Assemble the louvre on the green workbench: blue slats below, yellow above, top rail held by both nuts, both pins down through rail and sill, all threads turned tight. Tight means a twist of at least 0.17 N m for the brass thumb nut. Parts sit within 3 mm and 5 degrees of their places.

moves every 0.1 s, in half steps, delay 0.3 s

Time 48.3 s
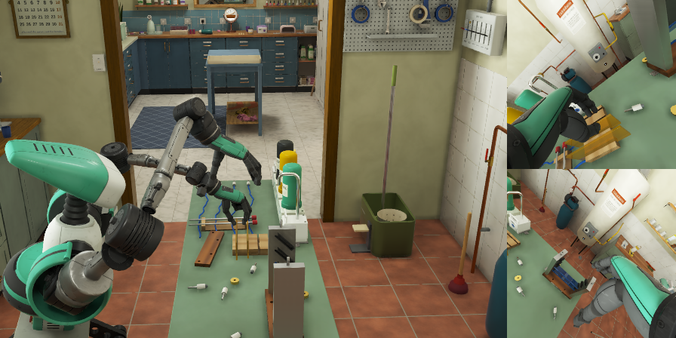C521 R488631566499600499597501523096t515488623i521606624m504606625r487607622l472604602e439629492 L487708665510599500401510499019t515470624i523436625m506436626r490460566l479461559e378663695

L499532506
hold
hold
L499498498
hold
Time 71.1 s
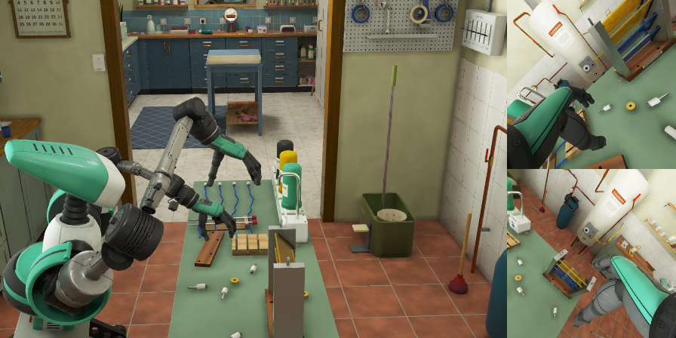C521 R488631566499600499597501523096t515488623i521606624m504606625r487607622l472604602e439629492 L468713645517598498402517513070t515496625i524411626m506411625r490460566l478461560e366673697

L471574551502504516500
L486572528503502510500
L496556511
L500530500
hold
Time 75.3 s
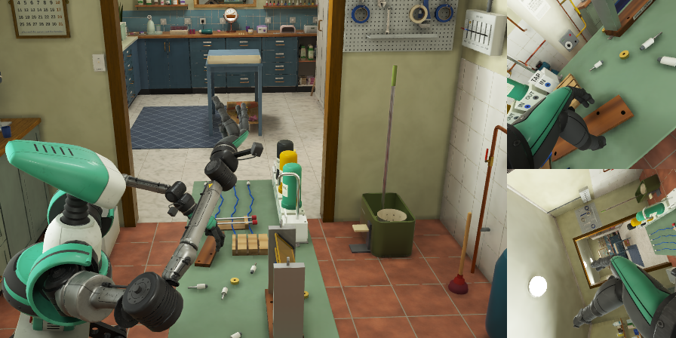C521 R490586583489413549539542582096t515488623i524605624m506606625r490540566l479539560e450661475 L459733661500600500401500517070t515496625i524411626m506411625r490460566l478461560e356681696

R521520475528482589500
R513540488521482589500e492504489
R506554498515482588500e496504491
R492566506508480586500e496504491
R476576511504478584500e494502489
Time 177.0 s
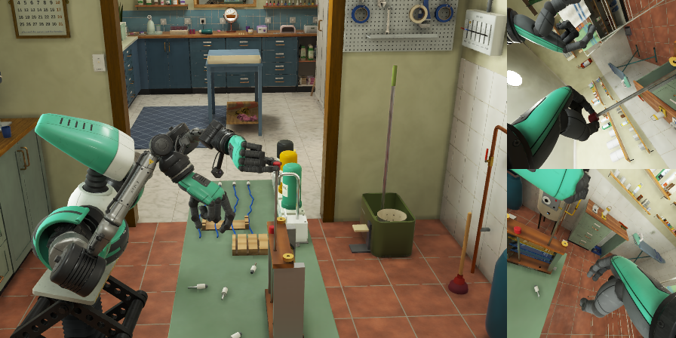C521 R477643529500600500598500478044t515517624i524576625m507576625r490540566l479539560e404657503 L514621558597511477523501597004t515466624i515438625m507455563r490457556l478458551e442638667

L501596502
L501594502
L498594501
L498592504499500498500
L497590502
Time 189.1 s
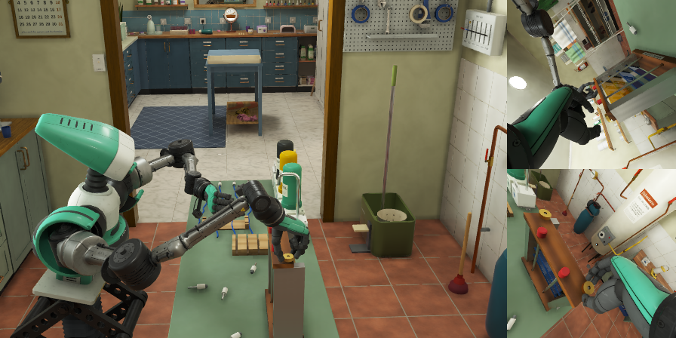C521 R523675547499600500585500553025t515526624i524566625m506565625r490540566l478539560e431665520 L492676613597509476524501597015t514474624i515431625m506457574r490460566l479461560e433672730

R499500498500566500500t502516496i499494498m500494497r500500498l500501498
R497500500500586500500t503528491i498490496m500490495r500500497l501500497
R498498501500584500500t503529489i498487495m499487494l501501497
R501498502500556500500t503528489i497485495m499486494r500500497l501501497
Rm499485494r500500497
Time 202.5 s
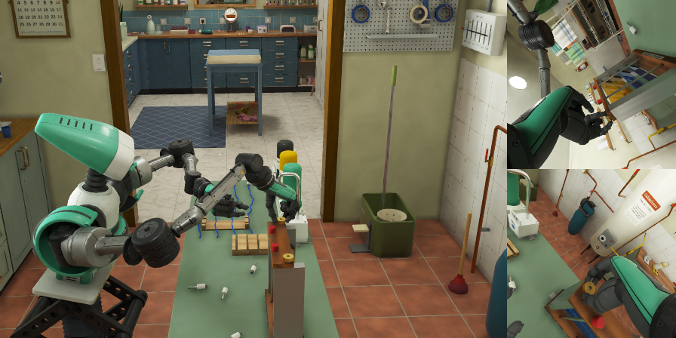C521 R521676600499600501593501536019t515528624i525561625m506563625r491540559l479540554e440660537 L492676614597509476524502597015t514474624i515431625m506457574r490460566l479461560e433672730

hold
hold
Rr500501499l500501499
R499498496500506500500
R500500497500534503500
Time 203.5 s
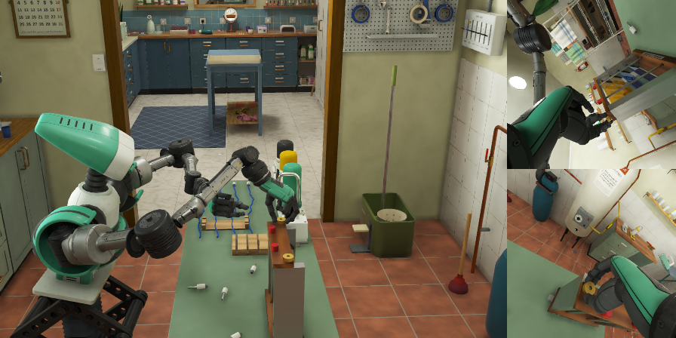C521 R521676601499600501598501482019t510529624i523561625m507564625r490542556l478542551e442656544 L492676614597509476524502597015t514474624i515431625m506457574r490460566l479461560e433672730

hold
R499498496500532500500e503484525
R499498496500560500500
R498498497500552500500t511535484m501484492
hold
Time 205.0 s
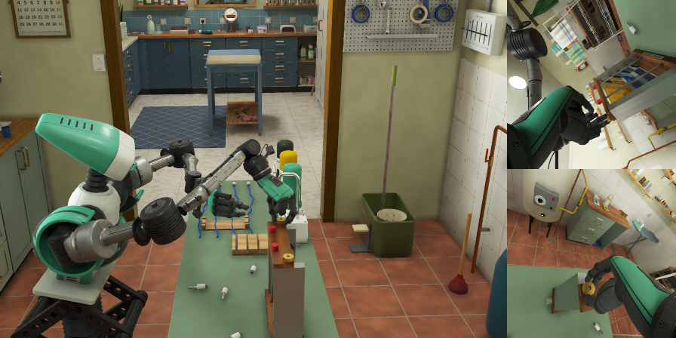C521 R521675600499600501587501450022t510527624i524563625m505565625r490543556l478542551e443653552 L492676613597509476524502597015t514474624i515431625m506457574r490460566l479461560e433672730

R500500500502414499500t504495501i499508500r500499503l500499504
R498500497502392499500t504498501i500504500m501502500r500499507l501497505e484528425
R499500498502388499500r500499505l501498506
R498500501502386499500m501501500r500500504
R500500503502392499500r500500502l500501503
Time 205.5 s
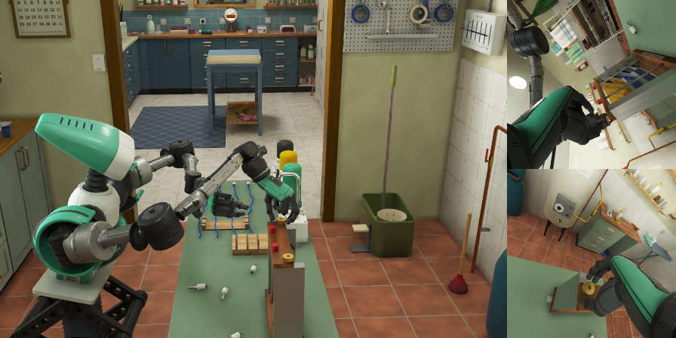C521 R521675600499600501599501486037t513520624i523572625m505571625r490541559l478541553e441657542 L492676614597509476524502597015t514474624i515431625m506457574r490460566l479461560e433672730

R501498502502430499500r500500502l500500502
hold
hold
hold
R499500498
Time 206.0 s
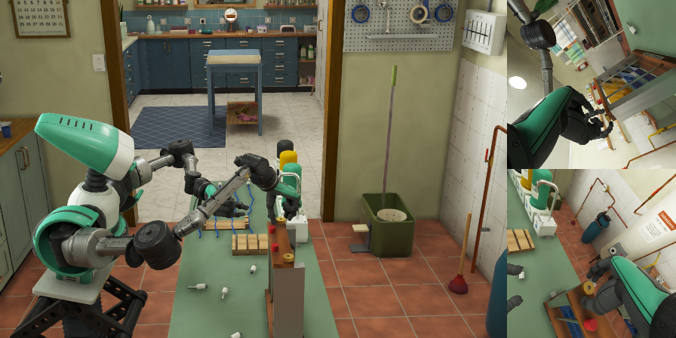C521 R521675600499600500579500561037t514521625i524572625m507573625r490541565l478539559e442663539 L492676613597509476524501597015t514474624i515431625m506457574r490460566l479461560e433672730

Rt501504500i500498500m500498500
R500502500t501506500i500496500m500496500
R500502500i500496500m500496500
Rt500505500i500496500m500496500
R499500498500498500500t500505500i500496500m500496500
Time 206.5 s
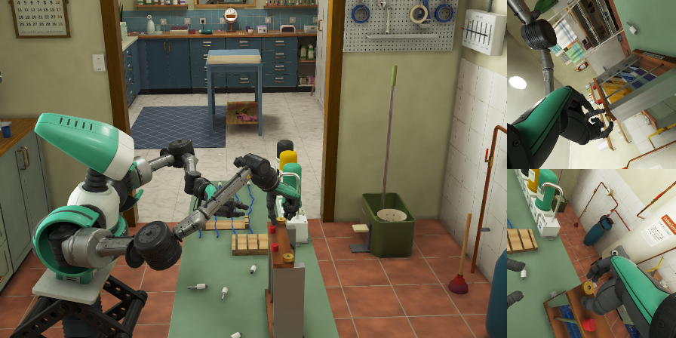C521 R521675600499600501579500561034t515522625i524571625m507572625r490541566l478539559e442663538 L492676613597509476524501597015t514474624i515431625m506457574r490460566l479461560e433672730

Rt500502500i500496500m500496500
R500500500t500499499i500496500m500496500
Rt500502499i500499500m499500500
R500500500500506500500t501517495i499494498m499494497r500500499l500501499
R500500500500530500500t503532489i498488496m499488495r500500497l501500497
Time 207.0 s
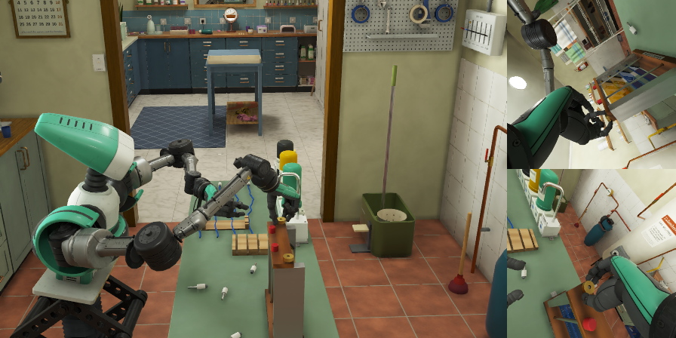C521 R521676600499600501578500562023t515528625i524566625m507566625r490541566l478539559e442663538 L492676613597509476524501597015t514474624i515431625m506457574r490460566l479461560e433672730

R500500500500556500500t505540481i497482493m500483492
R500498500500570500500t506539482r500500497l501501497e496474501
R502498499500570500500i497482493m499482492r500500497l501501497
R503498498500548500500t511538482m498480491
Rt514538482r500500497l500500498
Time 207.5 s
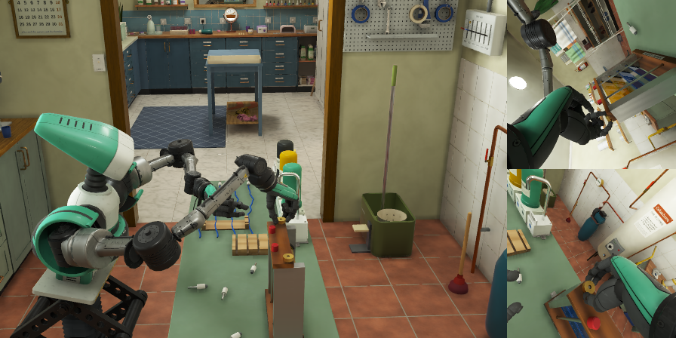C521 R521676600499600501591501541019t511531624i524564625m507565625r490540563l479539557e441661537 L491675613597509476524501597015t514474624i515431625m506457574r490460566l479461560e433672730

Rt516538482m500483492r500500497l500500498
hold
R500498500500506500500
R500498500500534500500t516539481i497482493r499501498l500501499
R500498500498558501500
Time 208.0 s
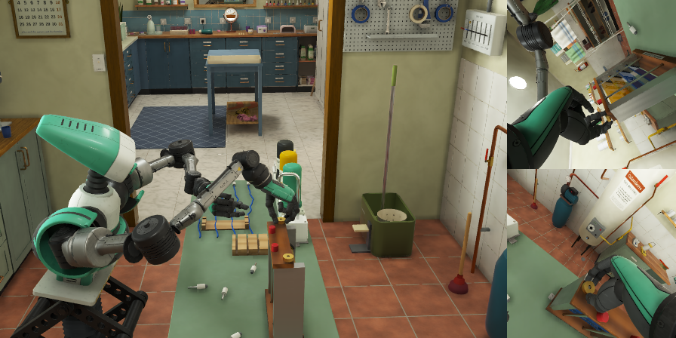C521 R521676600499600501599501515017t508531623i524563625m506563624r491540559l479540553e441659539 L492676613597509476524501597015t514474624i515431625m506457574r490460566l479461560e433672730

R500498503498548501500
R501498502499522498500t519539481m498483492r500501499l500501499
R500498500
R500498500500502500500t522539480m498482491r500502499
hold
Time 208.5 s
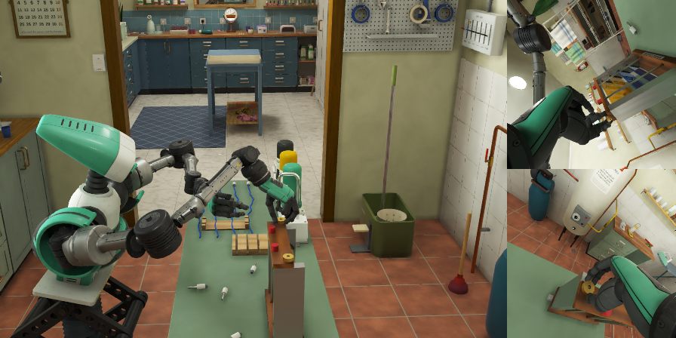C521 R521676600499600501599501486016t506532623i525562624m508563624r490541557l478541552e442656543 L492676613597509476524501597015t514474624i515431625m506457574r490460566l479461560e433672730

Rt523539479i496482493
R500498500500506500500
R500498500500530500500e503484520
R500498503500552500500
R501498504498544501500
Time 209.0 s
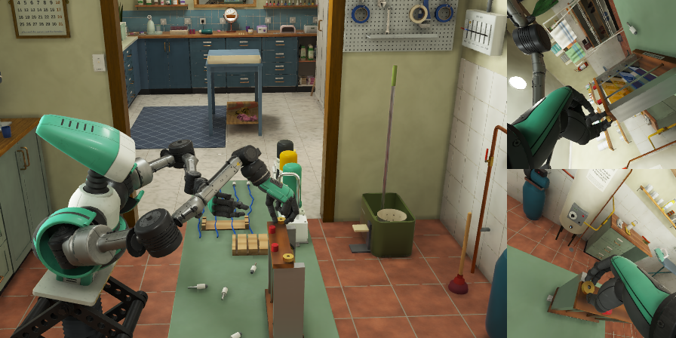C521 R521676600499600501599501485016t507531623i525563625m508563624r490543556l478542551e442656543 L492676613597509476524501597015t514474624i515431625m506457574r490460566l479461560e433672730

R501500502498522501500
Rt520539480i495481492m497479490
hold
Rt515531487i496485494m498484493
Rt505511497i499494498m500496498
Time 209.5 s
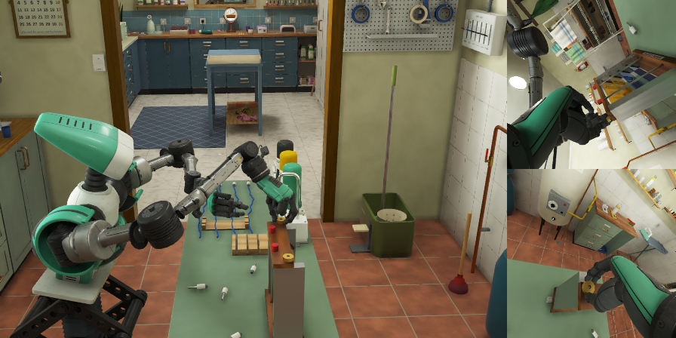C521 R521676600499600501592501461018t510531624i525563625m508565625r490543556l478542551e442654548 L492676614597509476524502597015t514474624i515431625m506457574r490460566l479461560e433671730

R504500505500504500500t498500500i501499500m501504501
R502498506500502500500t498499500i501500500m501505501
R501500504t500499500i501501500m501504501
R500500503500498500500t501499499i500502500m501504500
R501498502t502494499i500506500m500506500r500499501l500499501
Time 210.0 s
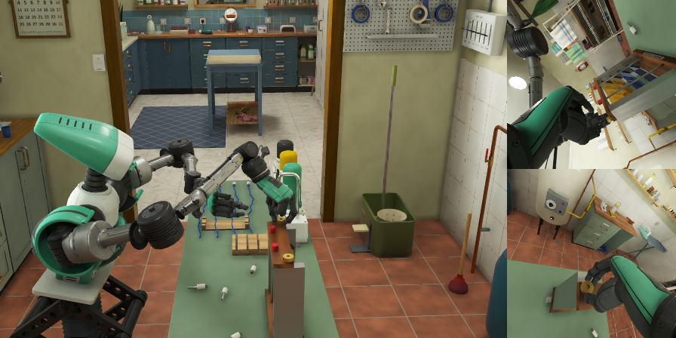C521 R521676599499600501591501459020t509529624i525564625m507564624r490543556l478542551e443653549 L492676613597509476524501597015t514474624i515431625m506457574r490460566l479461560e433671730

R500486500t505489500i499509500m499509500r500500503
R498470501t506490500i499507500m499506500r500499504l500498505
R494452499t504496501m499502500r500497504l500499504
R487442499i499501500r500498506l501498504
R473438500t500502500m499499500l501499503
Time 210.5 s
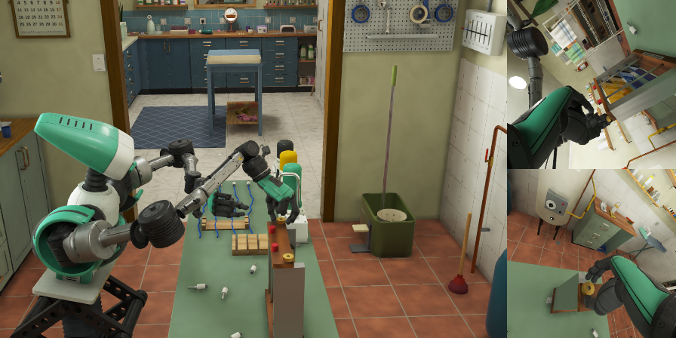C521 R521673600499600501591501459040t513519624i525573625m508574625r490542559l478540553e442652550 L492676613597509476524501597015t514474624i515431625m506457574r490460566l479461560e433671730

R460442500t500502500r500500504l501499503e484470495
R460452497e484470492
R470468497r500500502
R484482499l500501501
hold
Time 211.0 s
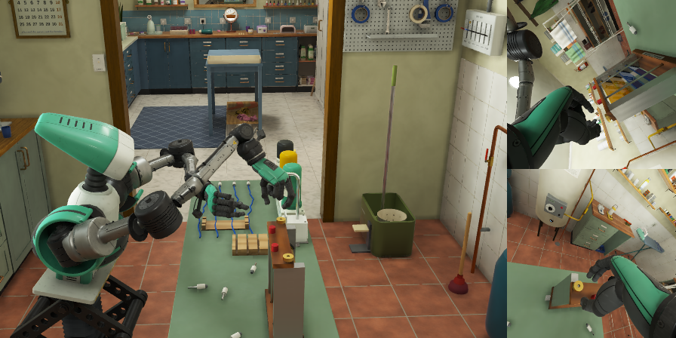C521 R515660600499600501591501459039t515519624i524574625m506574625r490540565l479539558e439646550 L492676613597509476524501597015t514474624i515431625m506457574r490460566l479461560e433672730

hold
hold
R503502480500492500500t500502500i500499500
R506506458500484500500t501508499i500496500m500497500r500500498l501500499
R514510428500474500500t500503500i500499500m500499500r500500499l501500500
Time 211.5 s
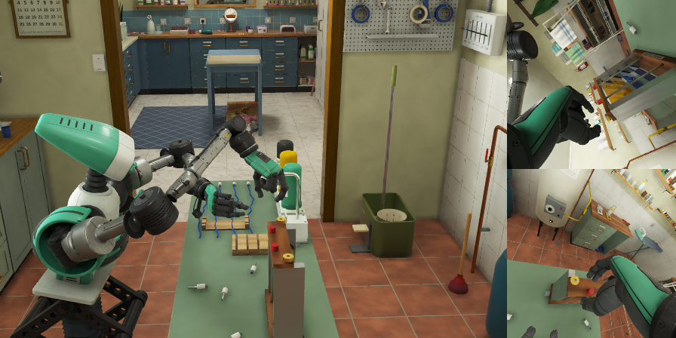C521 R513657600499600501591501459039t515520624i524574625m506574625r490540566l478539559e439644550 L492676613597509476524501597015t514474624i515431625m506457574r490460566l479461560e433672730

R517514408500468500500t500499500r500500501
R520514396500462500500r500500501l500500501
R521514393500460500500
R521514393500460500500e475528439
R521514393500460500500e475524449
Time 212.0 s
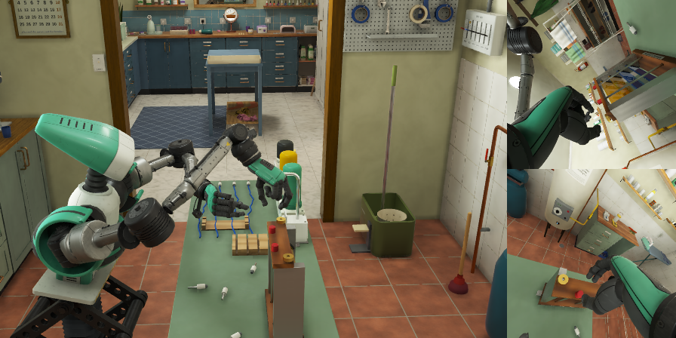C521 R516659584499600500598501478034t515523624i524572625m506572625r490540566l479539559e436651535 L492676613597509476524501597015t514474624i515431625m506457574r490460566l479461560e433672730

R522514395500460500500e479524461
R521520397502462499500e485526469
R516536421499472498500
R509550448499482498500
R503556478499490498500
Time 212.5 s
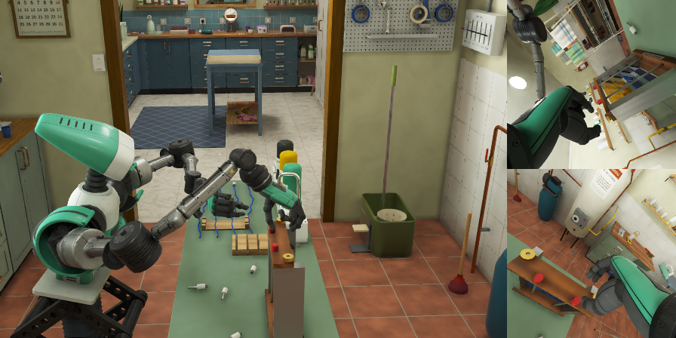C521 R521663557499600501599501513036t515521624i524572625m506572625r490540566l479539560e430658523 L492676613597509476524501597015t514474624i515431625m506457574r490460566l479461560e433672730

R501548492500496500500
R500528500
R500510503
hold
hold
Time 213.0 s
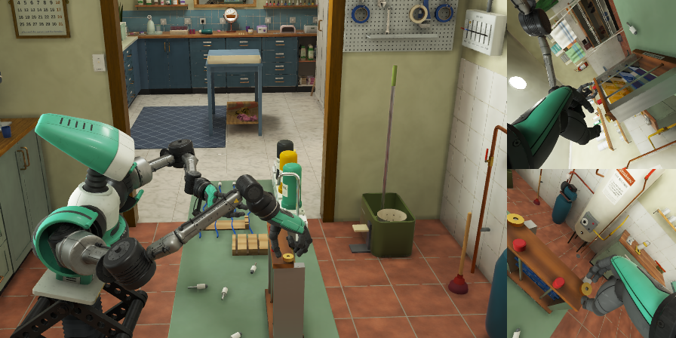C521 R524675547499600500597500525036t515521624i524572625m506572625r490540566l479539560e428664518 L492676613597509476524501597015t514474624i515431625m506457574r490460566l479461560e433672730

R499498498500502500500t500502500i500498500m500498500
Rt500504500i500496500m500496500
Rt500504500i500496500
R498498501500498500500t500504500i500496500m500496500
Rt500503500i500496500m500496500
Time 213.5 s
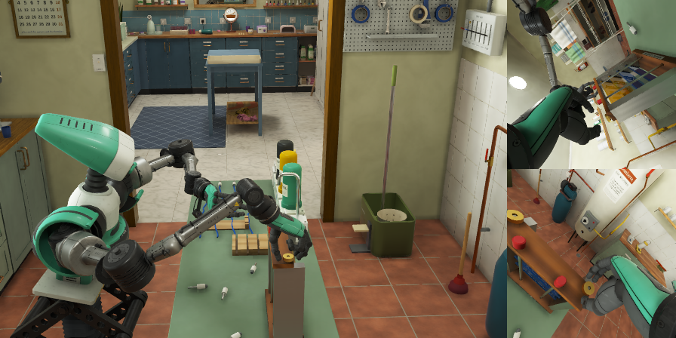C521 R523675547499600500597500524033t515523624i524571625m506571625r490540566l479539560e428664518 L492676613597509476524501597015t514474624i515431625m506457574r490460566l479461560e433672730

Rt500503500i500496500m500496500
Rt500503500i500496500m500496500
R500500500500506500500t500499500i500496500m500496500
R500500500500538500500t501506498i499497499m500498499
R498500501500572500500t502522493i498491497m499491496r500500497l500500498
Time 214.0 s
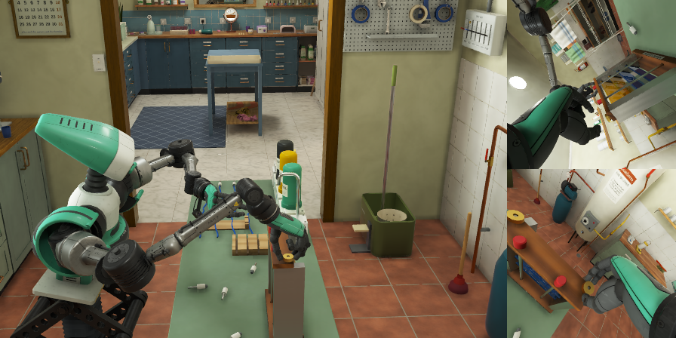C521 R523675547499600500597500525024t515526624i524565625m506565625r490540566l479539560e428664518 L492676613597509476524501597015t514474624i515431625m506457574r490460566l479461560e433672730

R498500501500590500500t504536485i497485494m499485492e503478510
R500498500500588500500t506537484i498483494m499483492r500500497l501500497
R502498499500558500500i497482493m499481491r500500497l501501497
Rt513536484i497484494m499480491r500500497
R499498496500506500500r500500497l500500498
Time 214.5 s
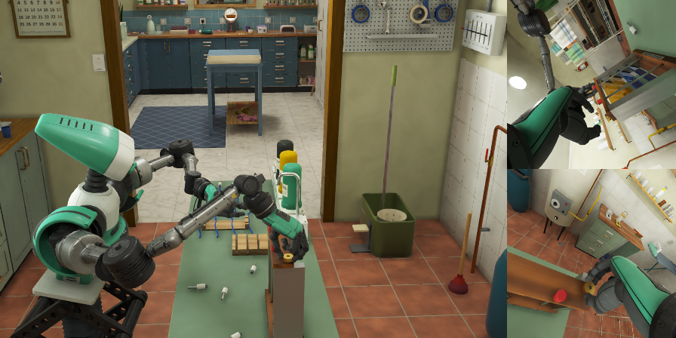C521 R523675548499600501596501470018t509530623i524562624m506565625r490540564l479539558e429661520 L492676614597509476524501597015t514474624i515431625m506457574r490460566l479461560e433672730

Rt517537483r500500497l500500498
hold
R498498494500506500500t518537482r500501497l500501498
R498498494500530500500
R499498496500552500500t519537482m498479490l500501498
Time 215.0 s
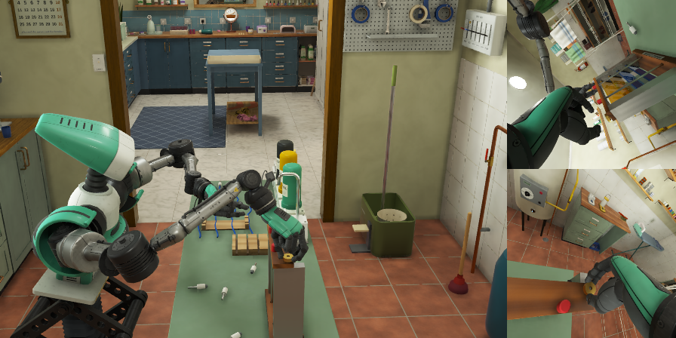C521 R524675548500600501592501460017t506530623i524560624m507565625r490540559l479540554e430660521 L492676614597509476524502597015t514474624i515431625m506457574r490460566l479461560e433672730

R499498496498544501500t520537483r500501498
hold
Rt521537482i496484493m501481491r499501499l500501499
Ri496481492m502486493r499502499
Rt513529488i497484494m501491496r500501500
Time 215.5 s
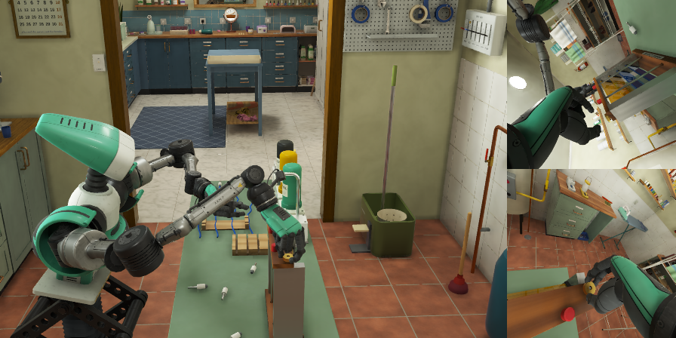C521 R523675547500600500578500438016t509530623i524562625m503561624r490542556l478541552e432659525 L492676613597509476524502597015t514474624i515431625m506457574r490460566l479461560e433672730

Rt503510497i499494498m500499499l500499500
R505498506502502499500t498499500i500499500m499502501r501499500
Rt499499500i500501500m500503501r500499500
R502500503501498502500t500498500m500503500
R501500504t501499500i500502500m500503500
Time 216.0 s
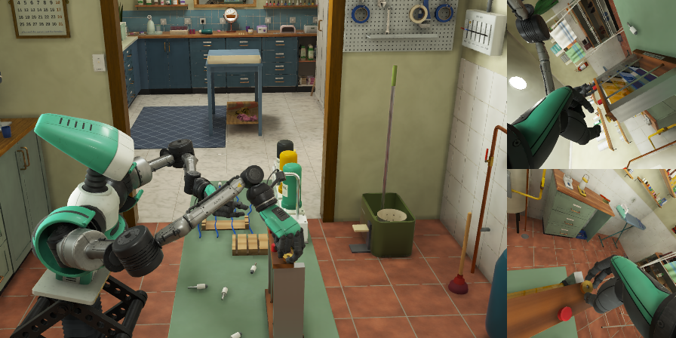C521 R523675547500600500578500437018t510529623i524564625m503560623r490542556l478541551e432659525 L492676613597509476524501597015t514474624i515431625m506457574r490460566l479461560e433672730

R501498504500498500500t502494500i500505500m500507500r500499502l501500501
R501484504t505490500i500509500m501511501l501499503
R498468501t505492500i500507500m502510501r500499506
R496452501t504496501m502506501r500499504l500498505
R489442498t502500501m502502501l500500504e494468512
